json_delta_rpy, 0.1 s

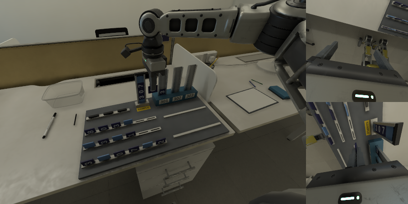R 495 -147 186, 0 0 -100, 100 0 0, 3. L 280 320 303, 0 0 -100, 0 -100 0, 110. Base. Head -18 42. Camera 119 -26 460, 71 -23 -67, -31 -95 0

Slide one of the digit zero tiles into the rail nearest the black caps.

{"right": {"position": {"x": 14.2, "y": -11.3, "z": 13.8}, "grip": 0.00}}
